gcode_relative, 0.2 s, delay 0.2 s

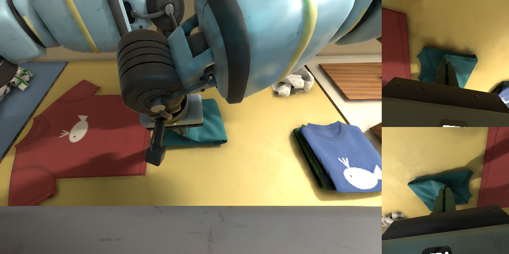R 413 22 82, 23 -12 -97, -2 99 -13, 4. L 545 28 81, -8 -13 -99, 4 -99 13, 4. Base. Head 0 58. Camera 224 0 394, 53 0 -85, 0 -100 0

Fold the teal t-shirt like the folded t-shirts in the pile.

T1 G91 G1 X-0.7 Y8.9 Z-12.3 A-2.1 B0.4 C0.0 S5.9
T2 G91 G1 X-1.3 Y8.0 Z-12.4 A-2.1 B0.0 C0.0 S0.0
